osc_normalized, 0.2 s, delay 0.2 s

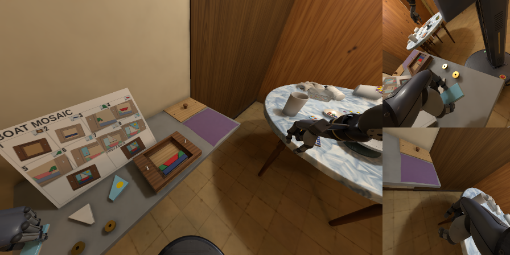R 416 -358 174, 0 0 -100, 100 0 0, 15, tips 15 26 124, 15 68 125, 7 44 74, -10 40 66, -21 39 59. L 177 416 77, 0 1 -100, -30 95 1, 20, tips 15 -21 124, 15 -68 126, 7 -43 65, -10 -40 58, -21 -39 53. Base. Camera 132 -1 523, 73 0 -68, -1 -100 0

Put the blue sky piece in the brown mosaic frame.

[0.000, 0.000, 0.000, 0.000, 0.000, 0.000, 0.69, 0.000, 0.000, 0.000, 0.000, 0.000, 0.000, 0.000, 0.000, 0.000, 0.000, 0.000, 0.000, 0.000, 0.000, 0.000, 0.242, -0.225, 0.005, 0.043, 0.030, 0.095, 0.89, 0.000, 0.000, 0.000, 0.000, 0.000, 0.000, 0.000, -0.006, -0.005, 0.000, 0.000, 0.000, 0.000, 0.000, 0.000, 0.000, 0.000, 0.000]
